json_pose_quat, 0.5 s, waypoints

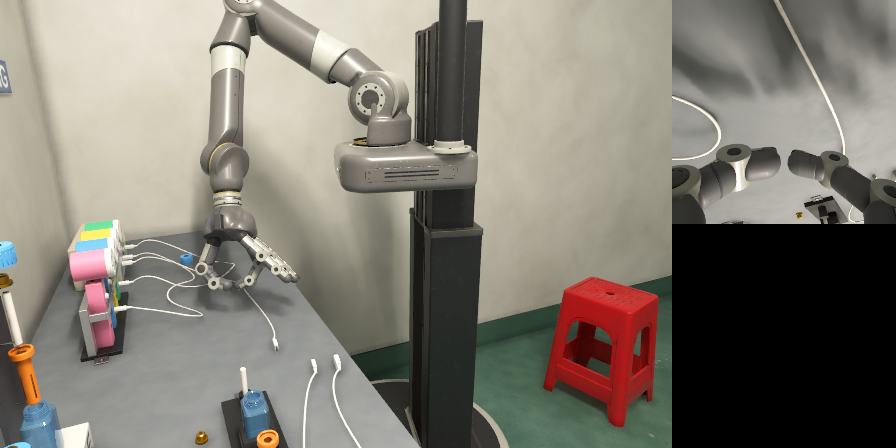R 403 190 64, -4 41 -91, -98 17 11, 5, tips 0 -15 158, 30 125 157, 0 13 160, -30 124 157. Base. Camera 234 1105 462, -6 -96 -28, -100 7 -4
{"arm": {"position": [0.403, 0.190, 0.064], "rotation": [0.119, -0.622, 0.754, 0.174], "gripper": 0.005, "thumb": [0.000, -0.015, 0.158], "index": [0.030, 0.125, 0.157], "middle": [0.000, 0.013, 0.160], "ring": [-0.030, 0.124, 0.157]}, "base": [0.000, 0.000, 0.000]}

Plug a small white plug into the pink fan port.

{"arm": {"position": [0.312, 0.319, 0.029], "rotation": [0.010, -0.757, 0.645, 0.105], "middle": [0.000, 0.014, 0.159]}}
